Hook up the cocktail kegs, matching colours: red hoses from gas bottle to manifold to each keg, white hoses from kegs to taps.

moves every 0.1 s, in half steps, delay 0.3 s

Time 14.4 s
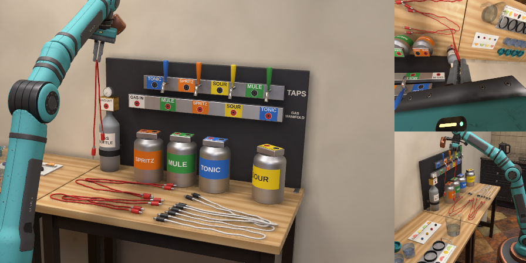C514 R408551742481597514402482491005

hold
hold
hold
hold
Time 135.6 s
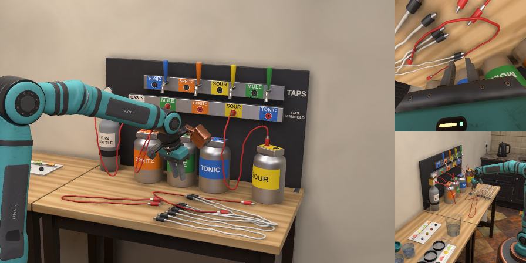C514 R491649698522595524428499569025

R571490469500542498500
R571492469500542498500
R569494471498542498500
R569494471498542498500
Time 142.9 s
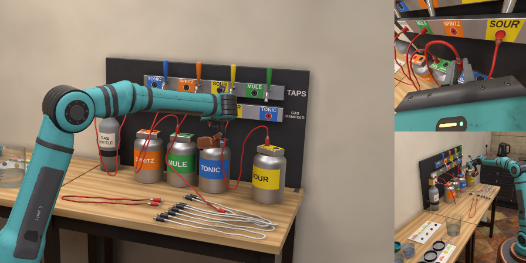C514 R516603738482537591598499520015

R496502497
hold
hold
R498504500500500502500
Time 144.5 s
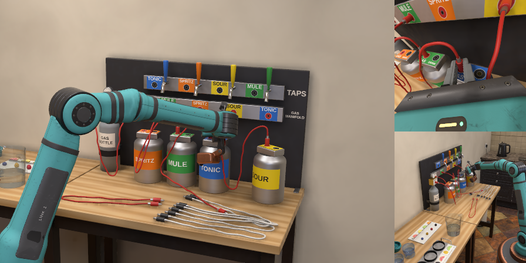C514 R517617740482537591598501519015

R499528504488500500500
R498520502492500501500
R498510500498500500500
R498502500500500500500
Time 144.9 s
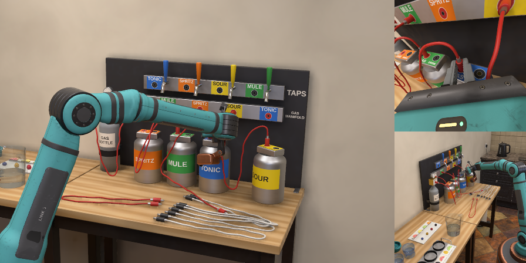C514 R517617740482535592598501519015

R498496500500500500500
hold
R496494499502502500500
hold
hold
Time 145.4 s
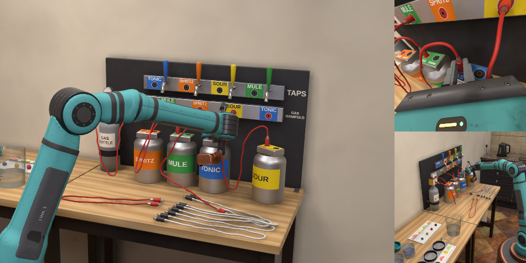C514 R517617740481535592598501519015

hold
R498494498500500500510
hold
hold
hold
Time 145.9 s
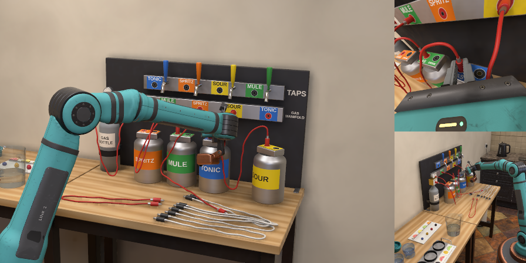C514 R517617740482535592598501519015

R500492486
R505484464
R509474435498500498500
R514470413495498495500
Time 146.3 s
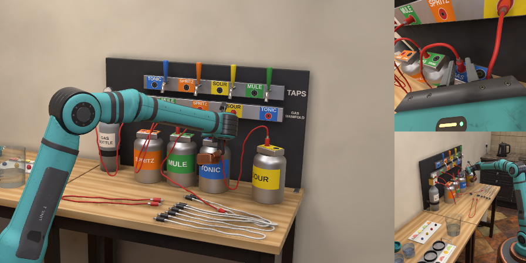C514 R517617740482535592598501519025

R513476407485498492500
R512488413476496487500
R508502426466496481500
R505510438463496479500
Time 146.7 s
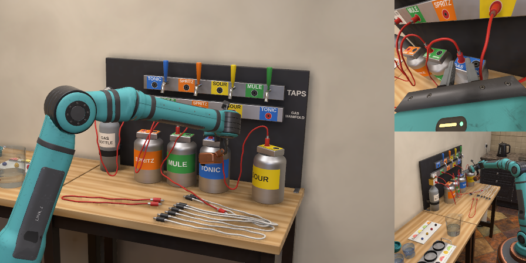C514 R519613728482537591598500519025

R503514446461496478500
R503516450459496478500
R504518454459496478500
R502518458461496478500
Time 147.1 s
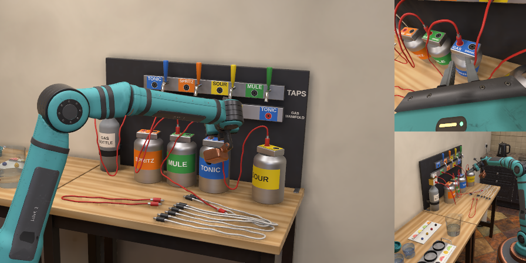C514 R521614715485556581597494522025

R502518458461496478500
R502518458461496478500
R502520458461496478500
R501520462461496478500
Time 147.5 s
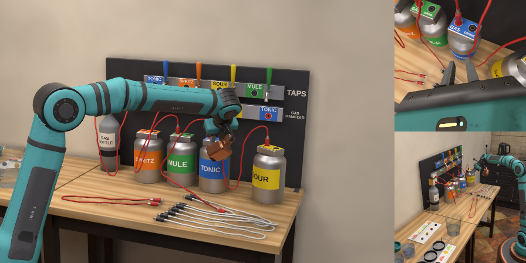C514 R522618707492576564595487527025

R503520462461496478500
R503520462460496480500
R503520462460496480500
R503520464461496478500
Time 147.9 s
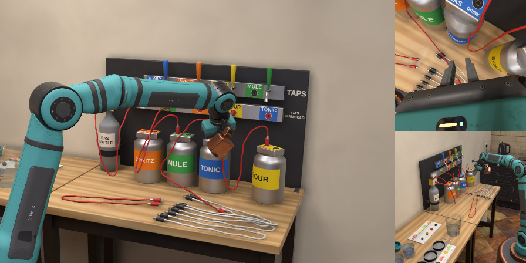C514 R522622700502590543592482534025

R503520464461498478500
R503520464461496478500
R503520464461498478500
R505520466461496478500
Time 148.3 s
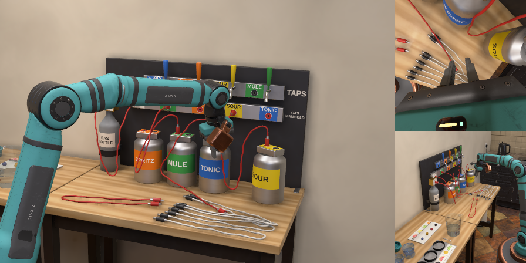C514 R523626694513597520589480541025

R505520466461496478500
R505522466460496480500
R502524468460496480500
R502524468461498478500
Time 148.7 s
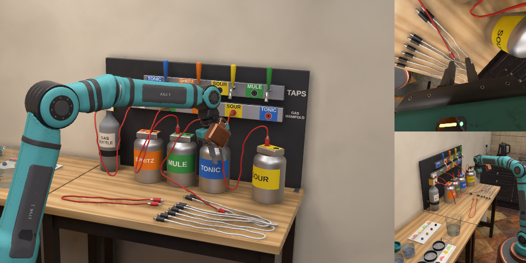C514 R524630688526597497585479548025

R502526470461496478500
R504528470461496478500
R504534470461496478500
R504540472461496478500
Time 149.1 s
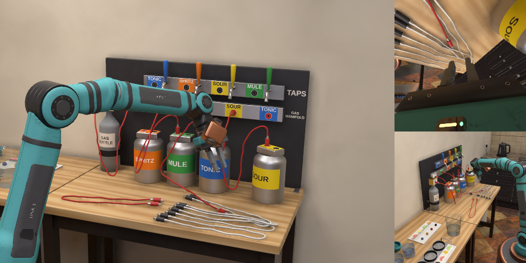C514 R525635683536590477582481554025

R504552474464496481500
R501564480470496484500
R500570484479498489500
R499566492
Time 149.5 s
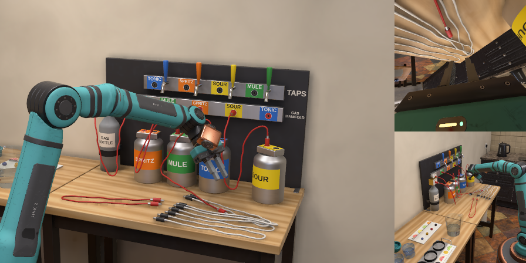C514 R526642677549574455578485561025

R498550498
hold
hold
hold
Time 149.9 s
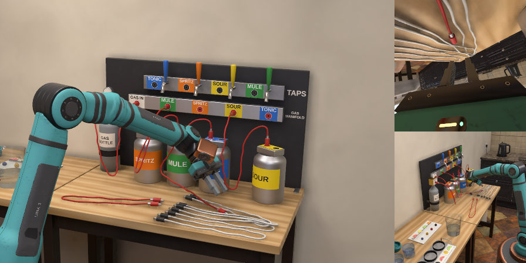C514 R527655675554565447576488563025

R498496498
R498498498
R500508498
R504524499
R504540499500498500500
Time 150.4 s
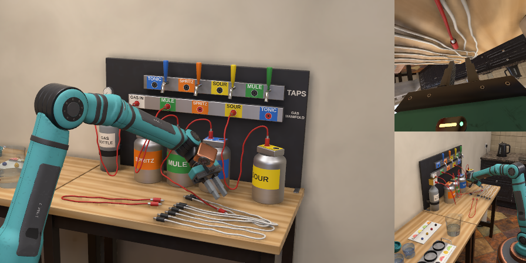C514 R526657675554565447576488563025

R502546498
R498542498
R498532500
R498522500
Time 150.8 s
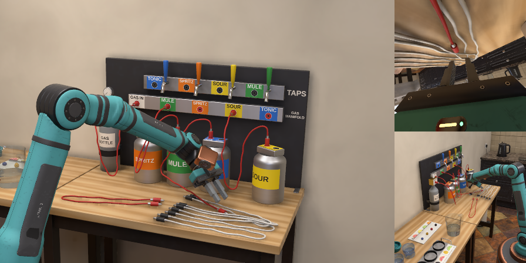C514 R527661675554565447576488564025

R498514500
R498506498
hold
hold
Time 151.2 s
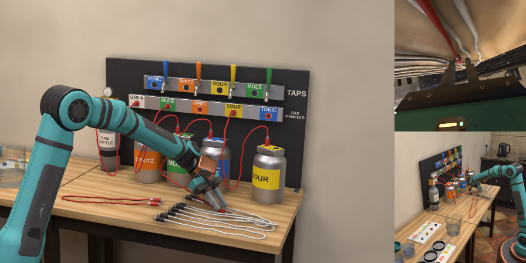C514 R527667675555565448576488564025

hold
R498498498500500500476
hold
hold
hold
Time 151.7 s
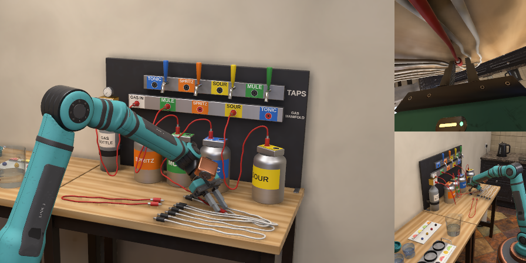C514 R527669675555565448576488564025

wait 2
R500472500
R500448500502498500500
R507420507505490505500
R512414514511480510500
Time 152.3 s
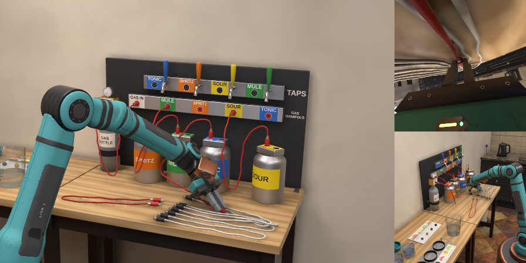C514 R527669675555565448576488564014

R521414521514472514500
R523420523516468516500
R527428526516464516500
R524432528518464517500
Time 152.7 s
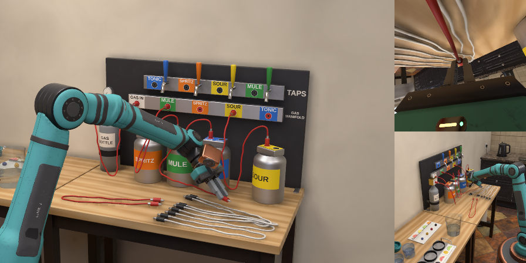C514 R529656677555570454571489569014

R524438528518462515500
R524440528518462515500
R524442530518462513500
R526442530519464511500
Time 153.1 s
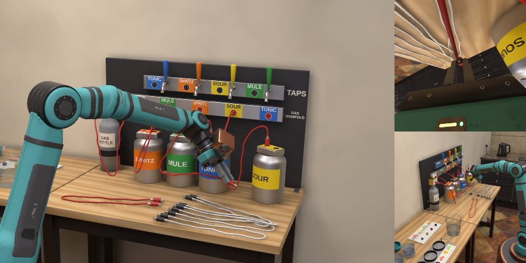C514 R534644682555579474556488582014

R526444530519462511500
R524444530519462509500
R524446530519462509500
R524446530521462507500
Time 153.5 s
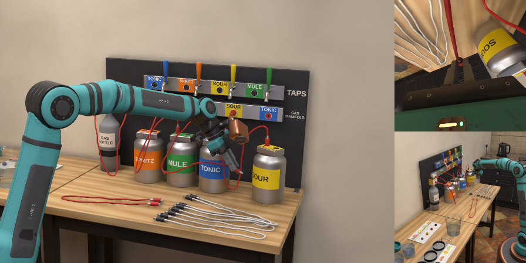C514 R538635687552585493539483591014

R524448530521462507500
R524448530522462505500
R522450529522462505500
R522452529522462503500
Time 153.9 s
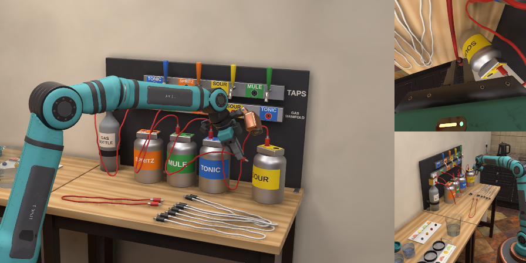C514 R543625693545587518515473595014

R522454529522462503500
R522454531522462501500
R522456531524462501500
R522458531524464501500
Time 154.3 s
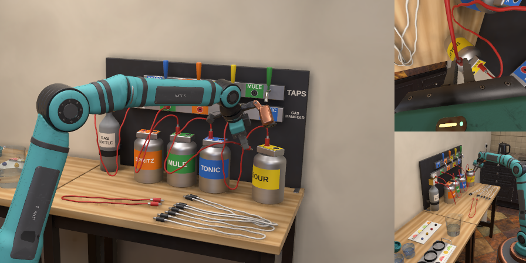C514 R548617699536585539494461592014

R522460529524464501500
R520460529524464499500
R520464529526464500500
R520466531526464500500
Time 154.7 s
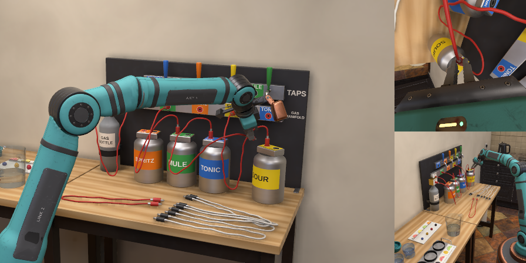C514 R552610704525580555476450583014

R522470533526464500500
R522474533526464500500
R523476536526464500500
R523480538527464498500
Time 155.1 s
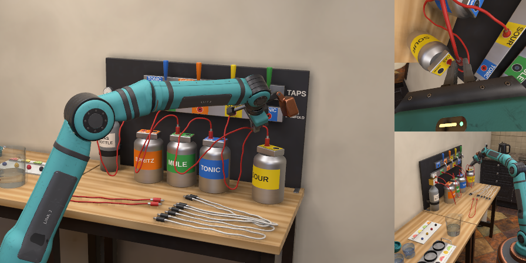C514 R556603711509569572457438565014

R528486544527466498500
R529490551526468500500
R532494561524470499500
R531498567518476499500
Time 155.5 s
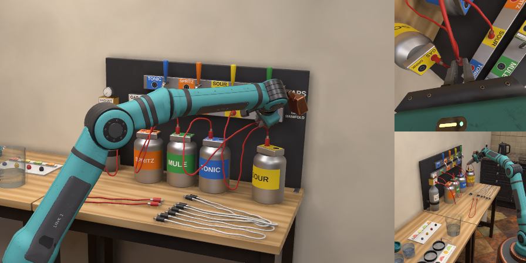C514 R561600718493557582443430543014

R525498566512486500500
R518498557
R509496536
R502496514
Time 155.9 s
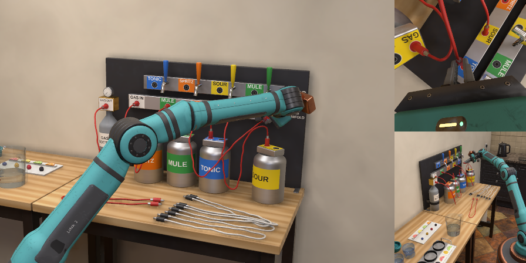C514 R567599729478546586437426524014

hold
hold
hold
hold
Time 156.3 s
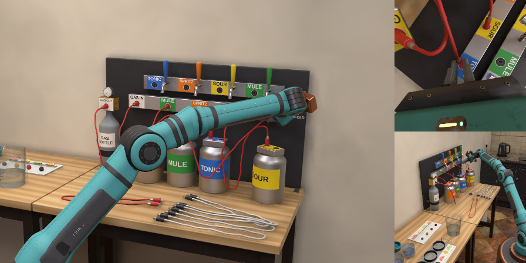C514 R569599735477544587437426522014

hold
hold
hold
R500494502
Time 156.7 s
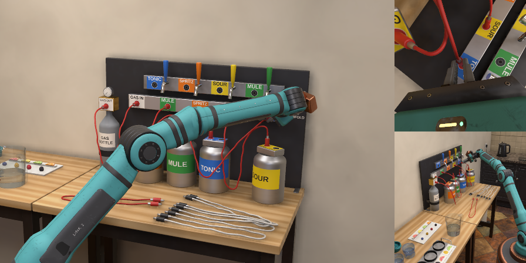C514 R569599735477544587437426522014

R501494506502502500500
R503494508
R501496508
R503496508
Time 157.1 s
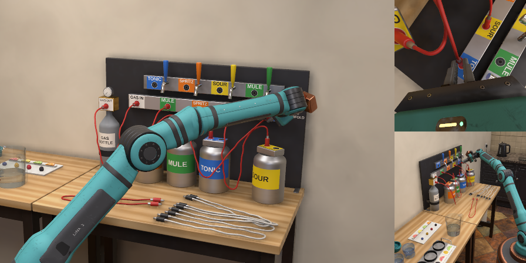C514 R570599735477545587437426522014

R502496512
R502496514
R501498518502502498500
R503500525504504499500
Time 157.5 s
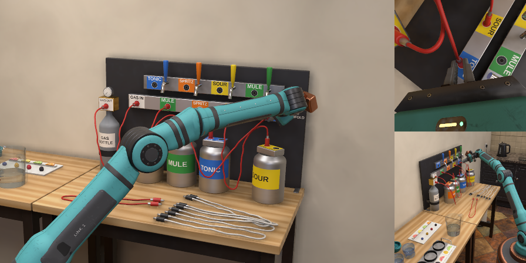C514 R570599737478544587437425522014

R503502535506508497500
R502504533
R502504533
R502504529
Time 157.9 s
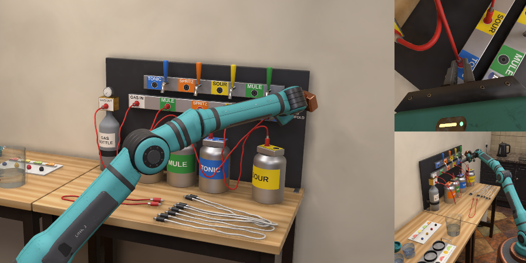C514 R571599740479543588437425522014

R501502522500500500500
R501502522502502500500
R501504522504504499500
R500502514504504499500
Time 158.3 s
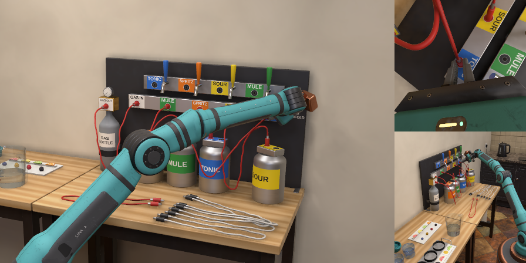C514 R572599741480543588437426522014

R499500506500502500500
R498498500498498500500
R497496495
R497496495500498500500
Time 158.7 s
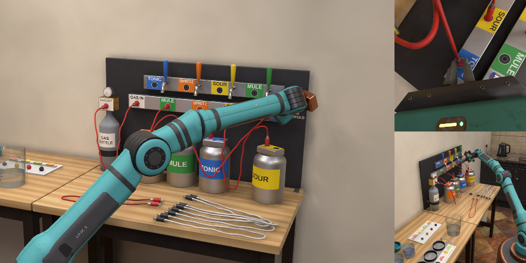C514 R572599741479543588437426522014

hold
hold
hold
R496496497500500500510
R497496495
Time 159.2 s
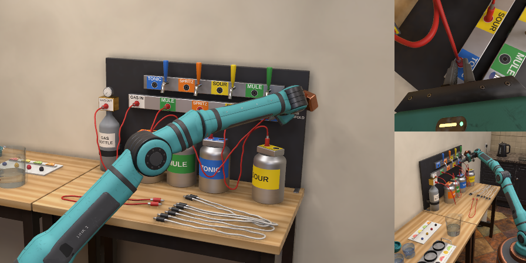C514 R572599741478544587437426522014

hold
hold
R500490486
R507480465
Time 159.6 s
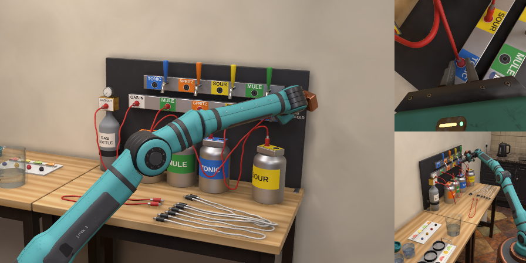C514 R572599741479544587437426522024

R509468437498500500500
R508460412496502499500
R489468406488508500500
R462484412475516503500
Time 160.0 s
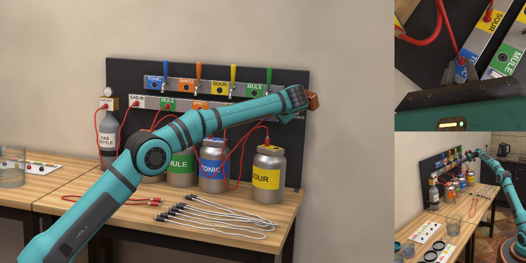C514 R572598739478544587437426522024

R433504428467522504500
R415518444463526503500
R405528455462526501500
R400534462462528501500
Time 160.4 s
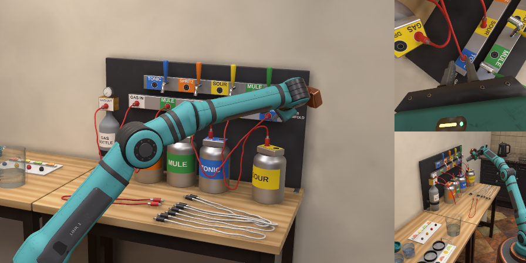C514 R570593722483552584440427533024

R396536467464528499500
R389538470464528499500
R387540472464528497500
R383542474464528497500
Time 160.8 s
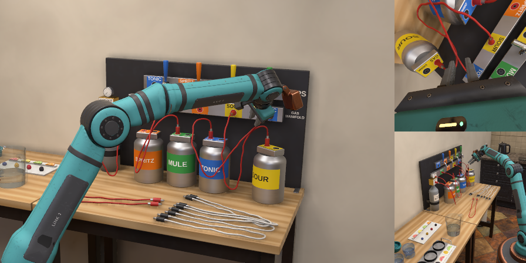C514 R553599714495569572449437558024

R383546474466530497500
R383546474468530498500
R385548474470528496500
R384548476473526494500
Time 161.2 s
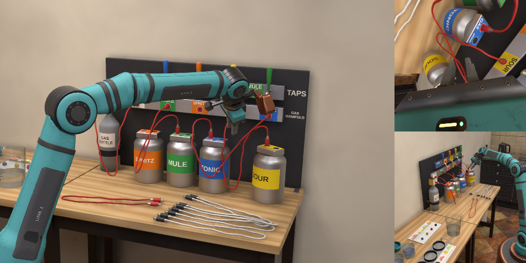C514 R533607710508583555461452578024

R384550476473526494500
R386552478473526494500
R388556478475526494500
R390560479475526492500
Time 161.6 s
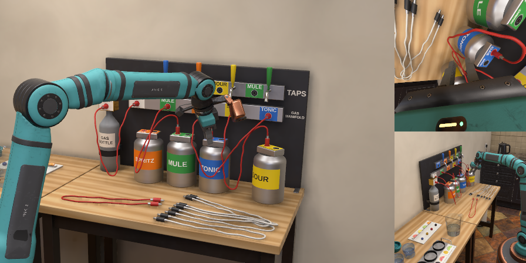C514 R515615706517590539473466590024

R390562477477526491500
R392566477479526491500
R398572480481524491500
R406580481481522491500
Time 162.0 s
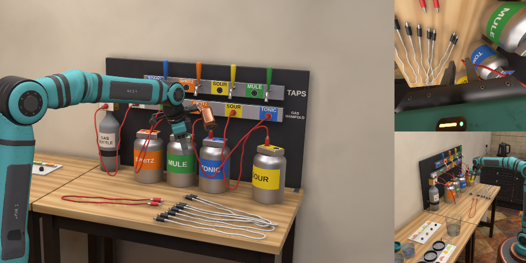C514 R494626702526594521488482598024

R421588485483518492500
R439590487487514494500
R463584491492510497500
R481572493
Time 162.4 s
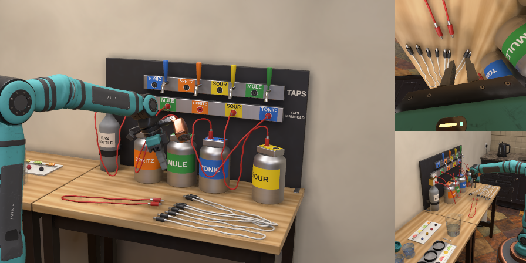C514 R474641699535594502504496600024

R495552495
R498526498
hold
hold
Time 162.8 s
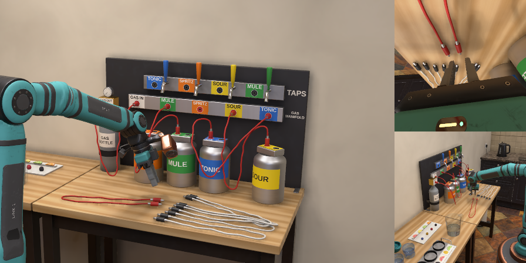C514 R468656697537593496510500599024

hold
R498516498500498500500
R498534498
R500548498502498502500
R500546500
